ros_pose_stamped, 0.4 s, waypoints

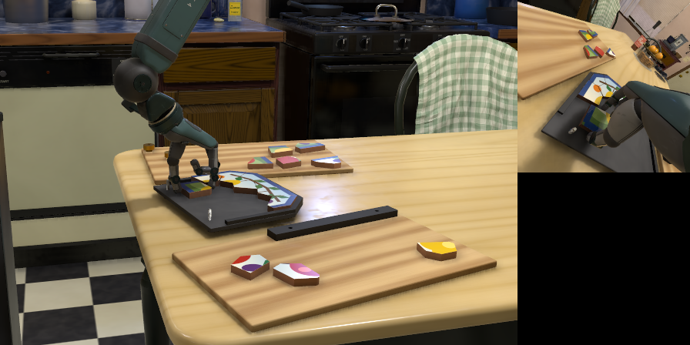R 303 144 780, -2 3 -100, 91 42 0, 34, tips 15 13 124, 15 80 126, 6 43 74. Base. Camera 409 -1138 1198, 1 96 -29, 100 0 2
pose: {position: {x: 0.3034, y: 0.1442, z: 0.7796}, orientation: {x: -0.541, y: -0.841, z: -0.009, w: 0.015}}
gripper: {position: 0.0336}
thumb: {thumb_x: 0.0148, thumb_y: 0.0131, thumb_z: 0.1244}
index: {index_x: 0.0151, index_y: 0.0801, index_z: 0.1256}
middle: {middle_x: 0.0063, middle_y: 0.0432, middle_z: 0.0737}
base: {forward: 0.0000, left: 0.0000, turn_left: 0.000}

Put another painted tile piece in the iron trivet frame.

pose: {position: {x: 0.3014, y: 0.1366, z: 0.7950}, orientation: {x: -0.589, y: -0.806, z: -0.005, w: 0.053}}
gripper: {position: 0.0335}
thumb: {thumb_x: 0.0151, thumb_y: 0.0124, thumb_z: 0.1244}
index: {index_x: 0.0152, index_y: 0.0796, index_z: 0.1256}
middle: {middle_x: 0.0063, middle_y: 0.0431, middle_z: 0.0740}
